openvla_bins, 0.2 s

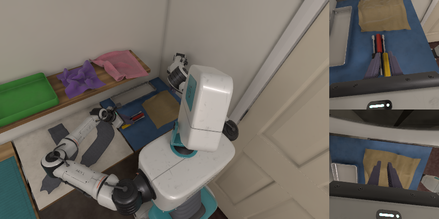R 55 -134 1311, -12 62 77, 59 68 -45, 21. L -213 67 1176, 43 17 89, 62 66 -43, 28. Base. Camera 1020, 12 -62 -77

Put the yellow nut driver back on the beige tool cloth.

128 128 128 128 128 128 42 127 137 131 128 130 130 55 128 128 128
